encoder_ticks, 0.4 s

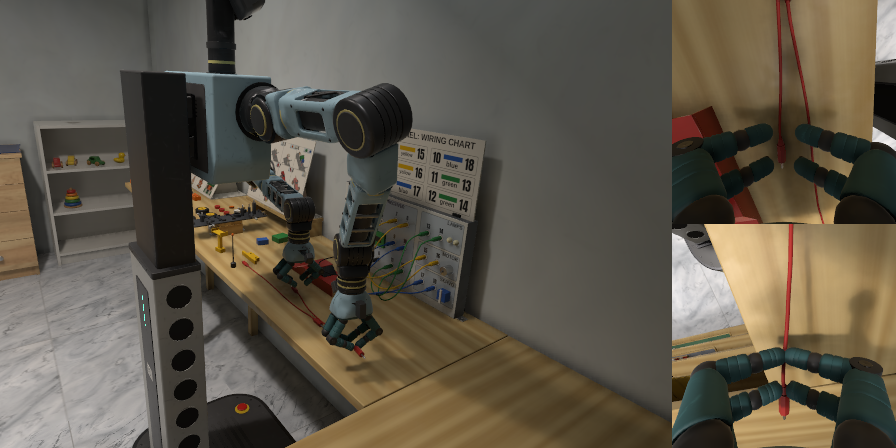R joints 10 100 -82 129 30 -39 78, 150 -408 50, -2 -10 -100, 97 -22 0, 0, tips 19 -6 110, 19 8 110, -19 9 109, -19 -9 109. L joints 41 5 -99 96 40 -83 84, 225 -75 36, -1 -3 -100, -97 23 0, 18, tips 19 17 109, 19 -17 109, -19 -17 109, -19 18 109. Torso joints 759. Base. Camera -374 -1023 593, 57 76 -31, 80 -59 5
2163,3182,1113,3520,2395,1600,2934,0,19,-6,110,19,8,110,-19,9,109,-19,-9,109,2513,2109,921,3142,2501,1105,3006,18,19,17,109,19,-17,109,-19,-17,109,-19,18,109,759,0,0,2048

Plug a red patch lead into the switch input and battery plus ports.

2162,3166,1112,3525,2382,1578,2954,0,19,-3,108,19,3,107,-19,6,107,-19,-6,107,2510,2109,919,3138,2498,1111,3005,19,19,17,110,19,-18,110,-19,-17,109,-19,17,109,759,0,0,2048
